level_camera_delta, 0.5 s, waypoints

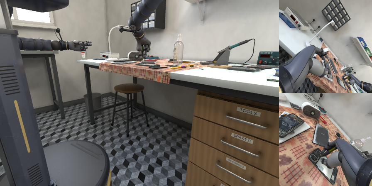R 19 38 958, 6 99 15, 44 -16 89, 19, tips 15 31 124, 24 65 126, 6 64 126, -10 42 58, -22 41 52. L -382 -48 1109, 97 0 -24, -24 0 -97, 35, tips 15 -22 124, 24 -72 125, 6 -72 125, -10 -40 66, -22 -39 59. Base. Camera 856, 0 29 96, 100 0 0

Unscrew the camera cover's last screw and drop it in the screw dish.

R497504502500580500504t500498500i499501500m500502500r500498507l500499506 L500501501500500500499t500500500i500500500m500500500r500500500l500500499 B500500500
